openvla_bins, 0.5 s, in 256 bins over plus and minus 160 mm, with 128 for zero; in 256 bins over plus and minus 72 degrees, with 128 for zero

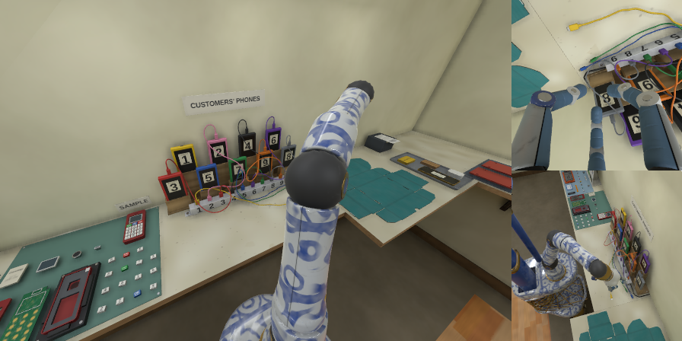R 215 -61 656, -21 54 81, -88 -47 8, 34, tips 0 -25 147, 21 13 146, -22 13 146. Base. Head -26 35. Camera 516, 0 -82 -57

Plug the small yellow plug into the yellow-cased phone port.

142 185 139 112 104 86 62 128 128 128 128 128 128 128 128 128 128 128 128 128 128
